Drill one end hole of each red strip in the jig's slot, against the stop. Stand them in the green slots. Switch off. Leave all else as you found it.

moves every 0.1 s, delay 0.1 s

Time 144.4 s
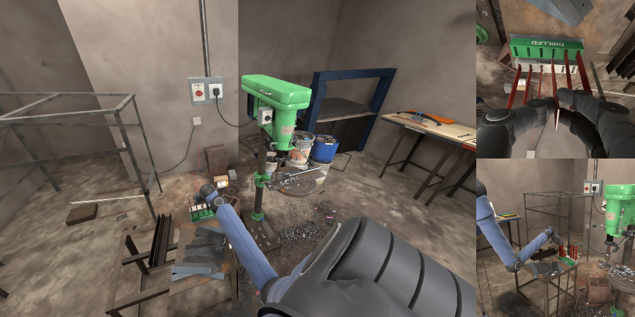C532 R444707457473578557407495463000t500491675i515510678m485510678e536689319 E455532

hold
hold
hold
hold
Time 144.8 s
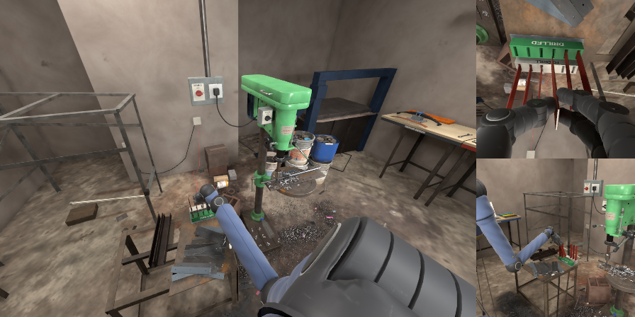C532 R444707457473578557407495463000t500491675i515510678m485510678e536689319 E455532

R499500500
R498503500501501501500
R497504501
R496505501
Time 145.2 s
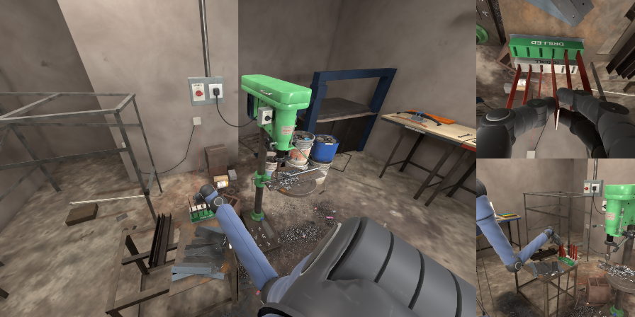C532 R444708457473577557407494463000t500491675i515510678m485510678e537689319 E455532

R497504501
R498504499
R499504499
R500505499
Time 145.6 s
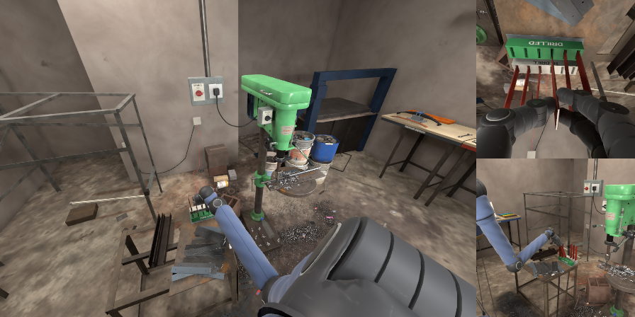C532 R442711458473577557407494464000t500491675i515510678m485510678e538689320 E455532

R501505499
R500506498
R500503498
hold
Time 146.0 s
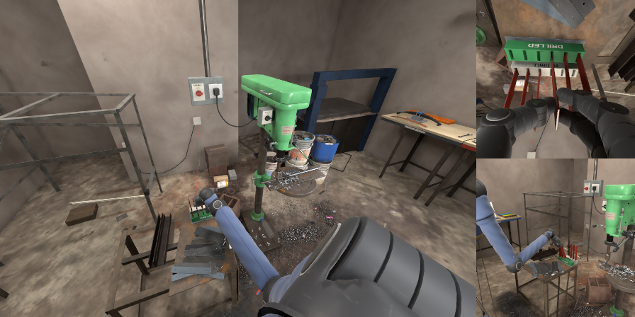C532 R442713458473577557407494464000t500491675i515509678m485510678e539689319 E455532

hold
hold
hold
hold
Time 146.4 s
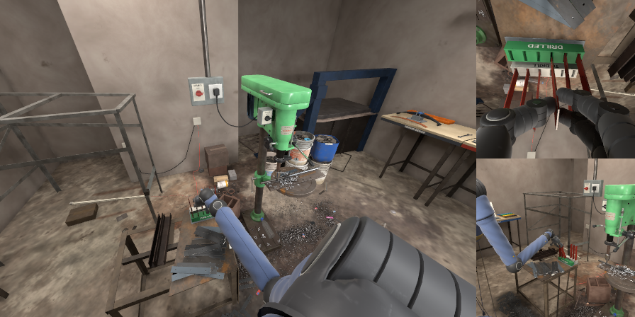C532 R442714458473577558407494464000t500491675i515509678m485510678e539689320 E455532

R501498497498501499500
R502496495496501499500t500525486i500476488m500476488
R500493499492500498500
R498490506489500496500
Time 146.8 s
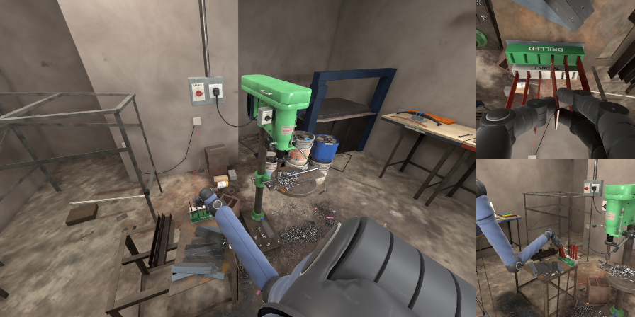C532 R443713457474580554407494464000t500491675i515509678m485510678e533689319 E455532

R494489514486500495500
R493492521484500495500
R492495525483500496500
R493497525483499498500
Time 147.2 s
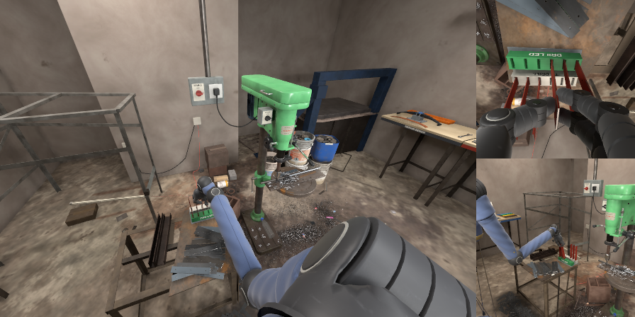C532 R441711464479591537407492465000t500491675i515509678m485509678e510681330 E455532

R495501520486497504500
R497506513490495511500
R499510508492495514500
R500512506494496515500
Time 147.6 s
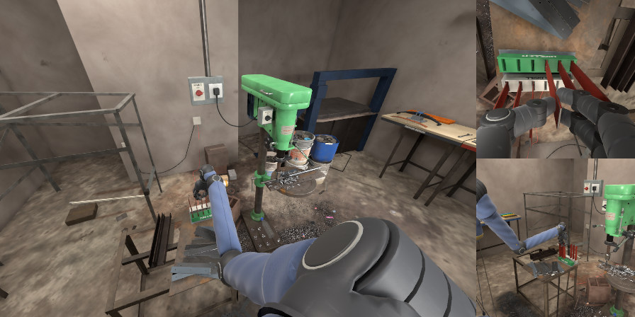C532 R439714471469593517410477463000t500491675i515509678m485510678e490671337 E455532

R501512504495496516500
R501512502495496515500
R500505500497497509500t500524487i500476487m500475486
hold
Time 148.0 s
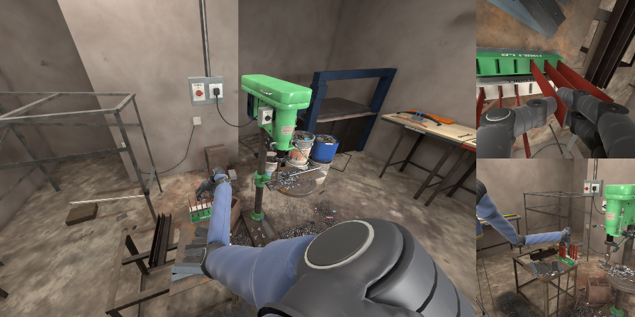C532 R439719473448585508420455460000t500492675i515510678m485511679e479663341 E455532

hold
R500501498
hold
Rt500523488i500474486m500473485
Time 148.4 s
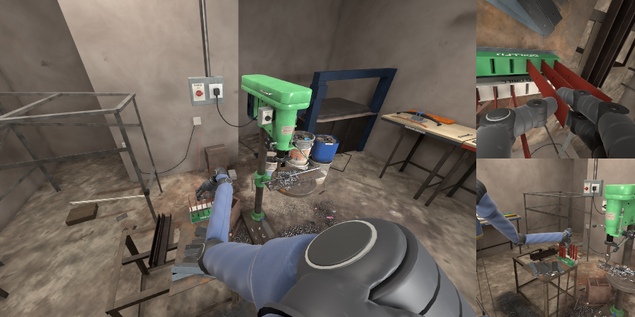C532 R439719473448585507420455460000t500492675i515510678m485511679e480663341 E455532

hold
R500498499
hold
hold
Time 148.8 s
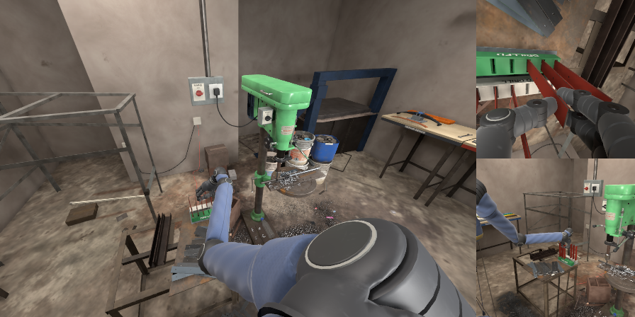C532 R439719473448585507420455460000t500492675i515510678m485511679e480663341 E455532

hold
hold
R500497499
hold
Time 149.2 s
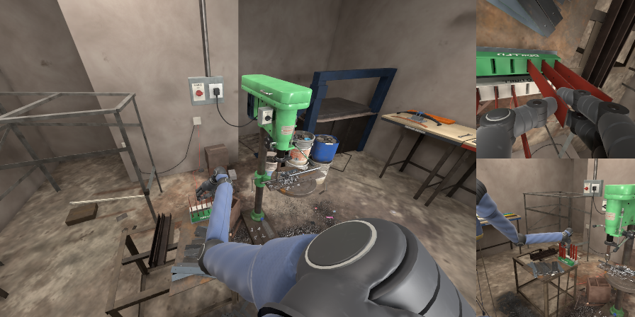C532 R439719473448585507420455460000t500491675i515510678m485511679e480663341 E455532

hold
hold
R500498498t500514494i500484492m500483492
Rt500502499i500497499m500497499
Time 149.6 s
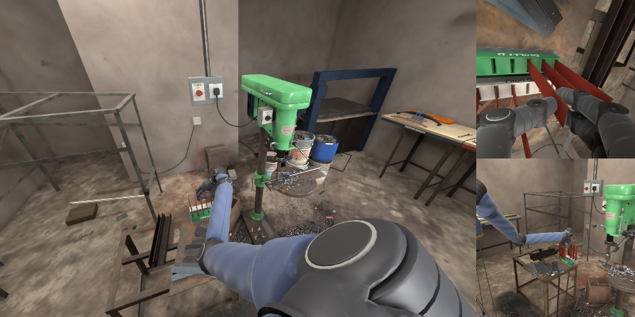C532 R439719473448585507420455460000t500491675i515510678m485511679e480663341 E455532

Rt500499500i500501500m500501500
R500498499t500498500i500502500m500502500
R500498499500500500500t500497500i500503499m500503499
Rt500494500i500505499m500505499
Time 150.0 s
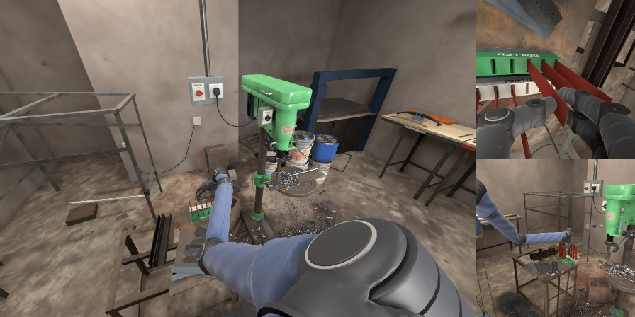C532 R439719473448585507420455460002t500489675i515513679m485514679e480663341 E455532

Rt500492501i500505499m500504499
Rt500494501i500503500m500502500
R500497499t500497501
R500494498
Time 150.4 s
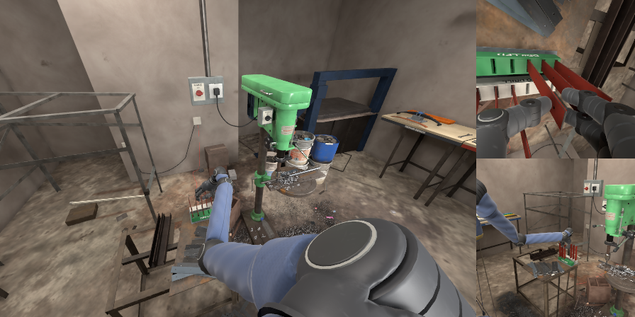C532 R439719473448585507420455460013t500482676i515518678m485518678e480663341 E455532

R500488498i500499500
R500479499
R500472501501501497500
R500471503502502492500
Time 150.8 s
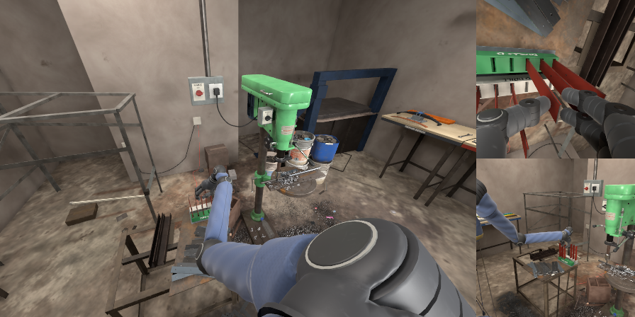C532 R439713473448585508420455460013t500481676i515517678m485518679e477662341 E455532

R500476504504503488500
R500481507505503486500
R499486509505504485500
R499490511505504485500
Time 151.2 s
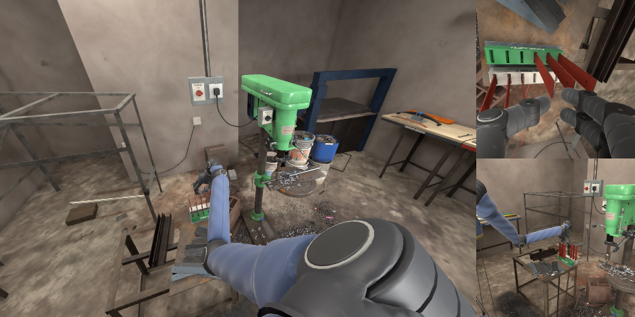C532 R439704476466593515411473462013t500481676i515517678m485518679e489666344 E455532

R499493512505504485500
R500494514506504484500
R500495514506504484500
R500496514505503484500
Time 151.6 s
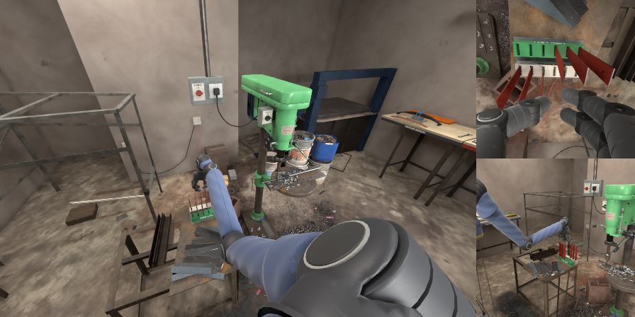C532 R439702482490597524406499467013t500481676i515517678m485518679e505663356 E455532

R500495514505503485500
R500494514506504485500
R500495512505504486500
R500495510504503489500
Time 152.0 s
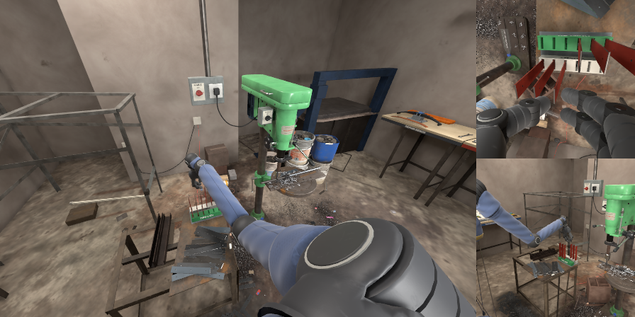C532 R439701489515594531407524473013t500481676i515517678m485518679e511653369 E455532

R501496506503501493500
R500497502501500497500
hold
hold
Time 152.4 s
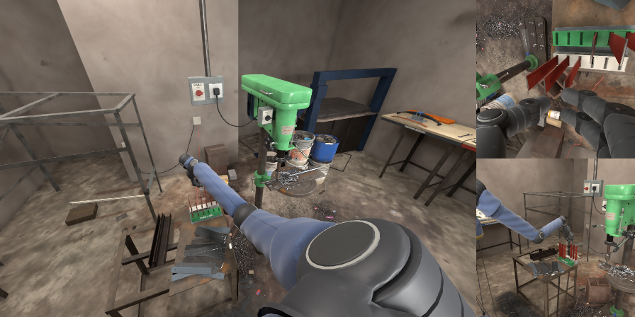C532 R440701491524591534409533476013t500481676i515517678m485518679e511649372 E455532

R500497498
hold
hold
hold
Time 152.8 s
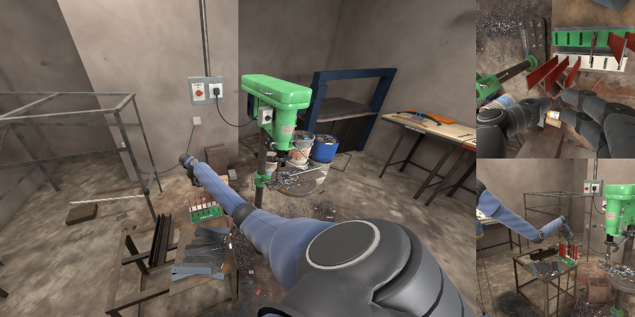C532 R440701491524591534409533475013t500481676i515517678m485518679e511650372 E455532

hold
R500503499
R500509500500501500500
R499515500500501499500
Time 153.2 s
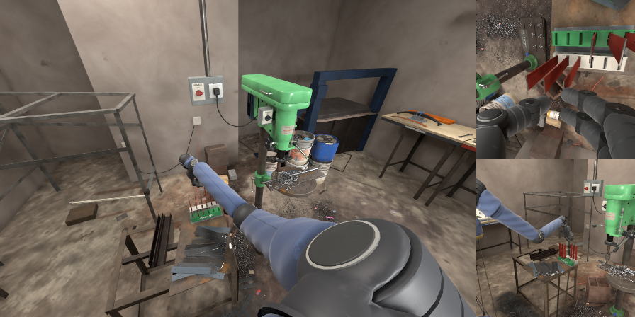C532 R440702492524591533409533475013t500481676i515517678m485518679e511649372 E455532

R499518499
R500520498
R501520498
R500518499
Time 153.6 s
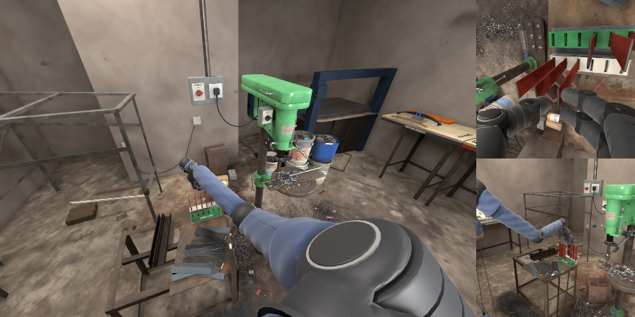C532 R440711492525591533409533476013t500481676i515517678m485518679e510649372 E455532

R500517499
R500513498
R500510498
R500504498
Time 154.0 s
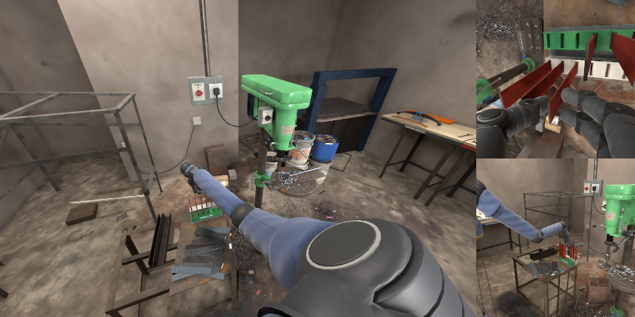C532 R440719492525591533409533476013t500481676i515517678m485518679e509649372 E455532

hold
Rt500503500i500496500m500495499
R500498499t500504500i500495500m500494499
Rt500504500i500495500m500494500
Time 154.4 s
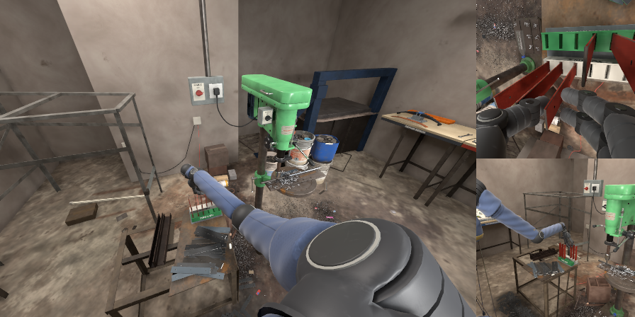C532 R440719492525591533409533476010t500483676i515515678m485516678e509649372 E455532

Rt500504500i500495500m500495500
Rt500504500i500495500m500495500
Rt500499500i500498500m500495500
Rt500510495i500492496m500492496
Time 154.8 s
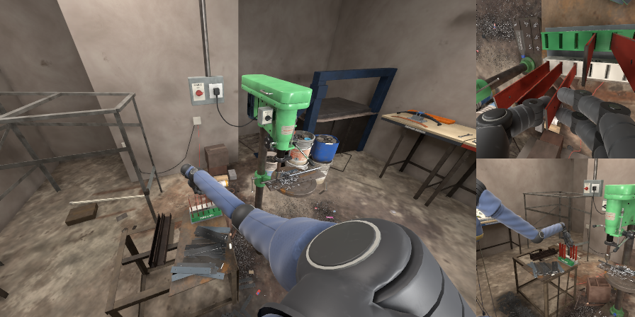C532 R439720492525591533409533476002t500486677i515511679m485511679e509649372 E455532

Rt500521489i500484492m500485492
Rt500530483i500478488m500480488
Rt500528484i500479489
Rm500480490
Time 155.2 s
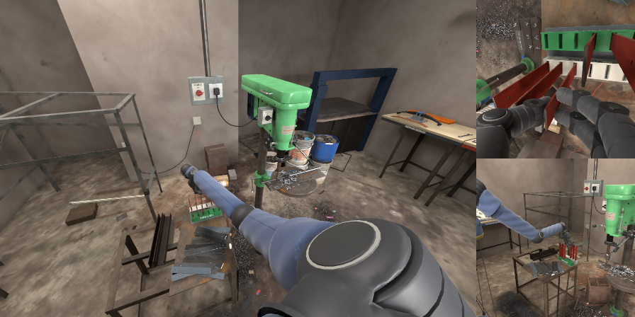C532 R439720492524591533409533476000t500488675i515509677m485508677e509649372 E455532

Rt500527485
hold
hold
hold
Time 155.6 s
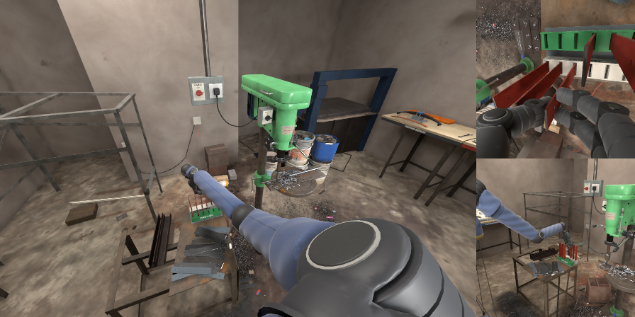C532 R439720492524591533409533476000t500488675i515509677m485508677e509650372 E455532

hold
R501497498
hold
hold
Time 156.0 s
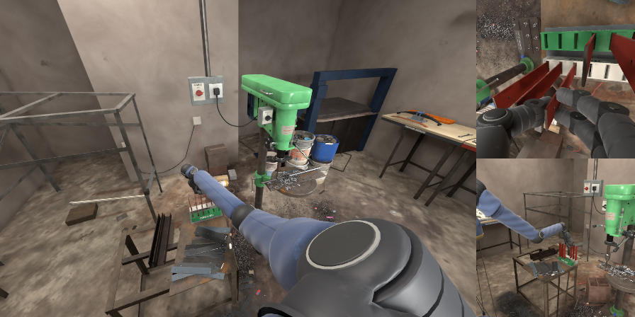C532 R440720491524591533409533476000t500488675i515509677m485508677e510650372 E455532

R500497499
hold
R500496499500500500500
R501494498499499503500
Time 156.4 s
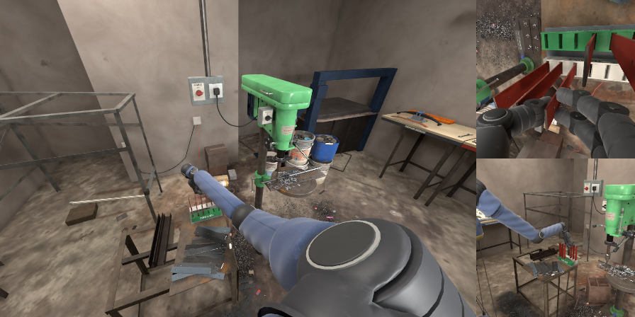C532 R440720492524591533409533476000t500488675i515509677m485508677e510650372 E455532

R501491498498498507500
R502488499496497511500
R502485499495496513500
R503483499495496515500
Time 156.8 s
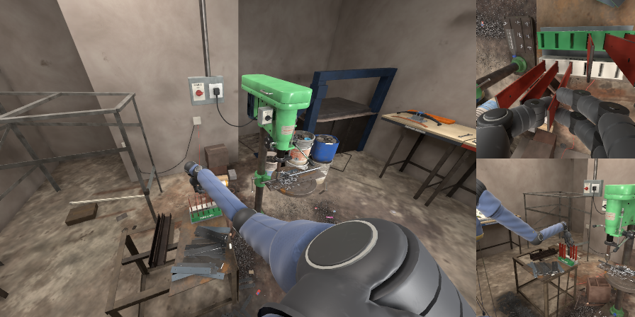C532 R440716492511595529406519472000t500489675i515509677m485508677e510655367 E455532

R503481496497496515500
R505479490500494513500
R508478482503493510500
R513480471506491506500t500524487i500478489
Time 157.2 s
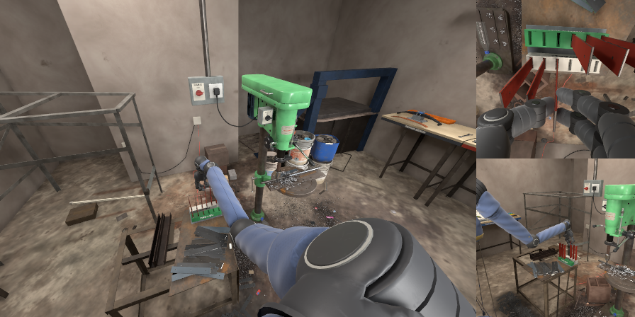C532 R441709489489596526407499464000t500490674i515509677m485509677e507663356 E455532

R517482462509490503500
R522485458512489500500
R527489461513489498500
R534494469513490496500e543528463
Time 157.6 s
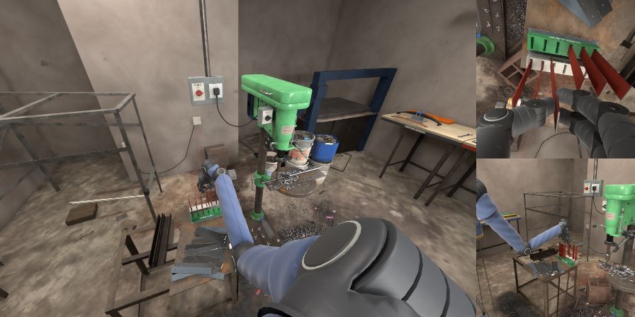C532 R450702475480591537413501450000t500490674i515509677m485509677e516679337 E455532

R539497476514490495500m500478489e556523470
R543500482515491495500e573516477
R545501485516491495500e583510480
R546502485516491495500e579507474
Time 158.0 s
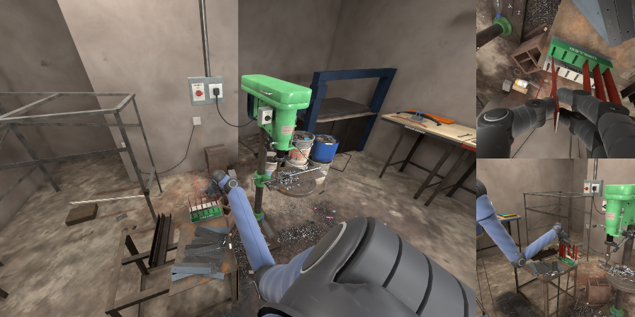C532 R467701466480582553421519441000t500490674i515509677m485509678e545687325 E455532

R546501485516491495500e568506465
R545500485516492495500e561503462
R544501486516492495500e568496467
R545501487516492495500e576488473
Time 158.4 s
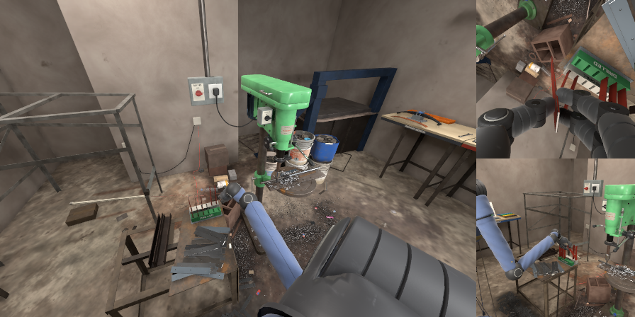C532 R485702461478570567431538438000t500490674i515509677m485509678e572688311 E455532

R546501487516492495500e575483473
R547501486517492494500e568481469
R547501485517492494500e560480466
R547501485517492495500e553480465
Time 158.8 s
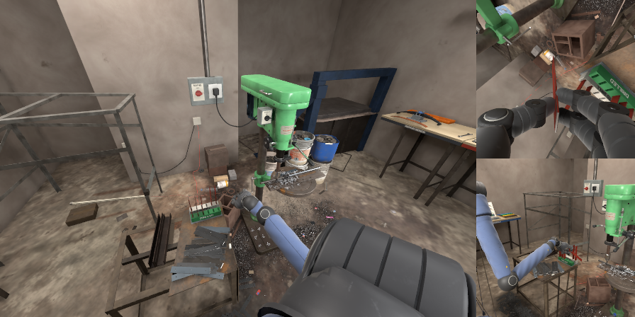C532 R505703456474555579442557441000t500490674i515509677m485509678e601680298 E455532

R548502486517492495500e548480465
R548502487517492495500e542479467
R548502487517492494500e538479468
R547502486517492494500e533479470
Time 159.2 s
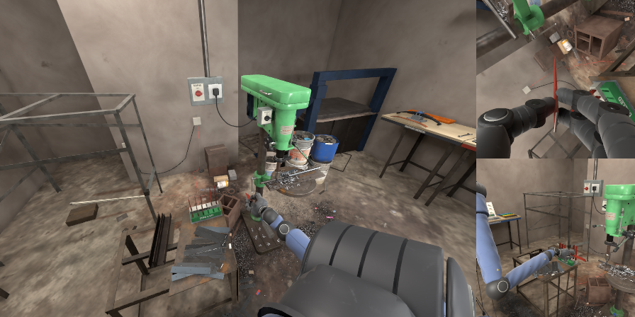C532 R525704451467538587454574450000t500490674i515509677m485509678e620671285 E455532

R548502486517492495500t500523488i500477488m500478488e530479473
R548501487517492495500e528479477
R548502487517491495500e525480482
R547501488517492495500e521481487
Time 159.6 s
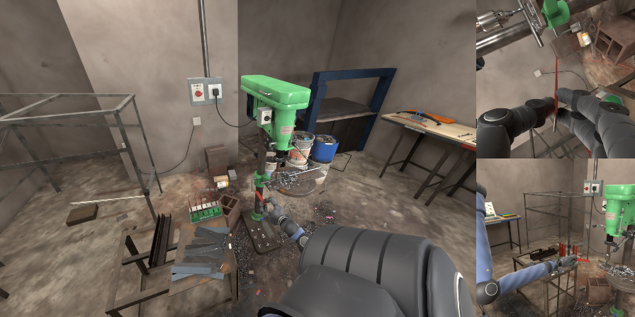C532 R545704446459520589466587465000t500490675i515509677m485509677e633661275 E455532

R546502489517493494500e517483491
R542503493516495493500e511489497
R538505498515497493500e504496501
R533507506514501491500e499501508
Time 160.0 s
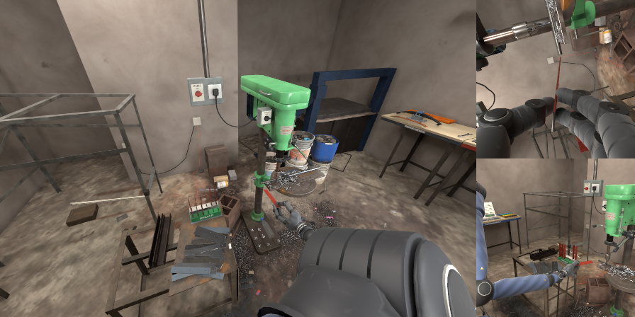C532 R564706443451504587477596483000t500490675i515509677m485509677e638655272 E455532

R527509513513506490500e494506514
R523510517511508490500e487513515
R520510518510509490500e482517512
R514508514508508492500
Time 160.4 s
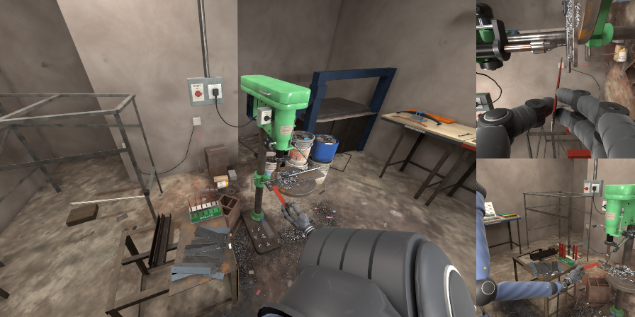C532 R576710448457495590491600501000t500490675i515509677m485509677e635659277 E455532

R510506509506506494500
R505502505
hold
hold
